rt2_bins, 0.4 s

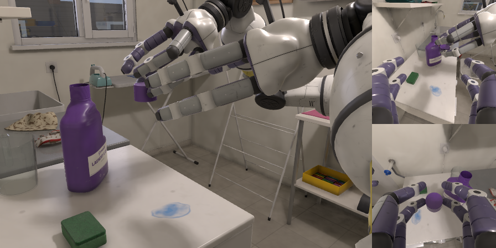R 850 4 1164, 58 58 -57, 71 -71 0, 45, tips 29 -35 234, 29 35 235, -29 39 235, -29 -39 235. L 693 125 1169, 86 -34 -39, -37 -93 0, 182, tips 29 104 235, 29 -104 235, -29 -104 235, -29 104 235. Camera 583 711 1284, 21 -93 -31, -98 -22 0

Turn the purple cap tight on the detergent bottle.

0 173 94 149 128 128 164 198 128 128 128 128 128 128 128 126 128 128 130 127 180 106 80 128 128 128 24 128 128 128 128 128 128 128 128 128 128 128 128
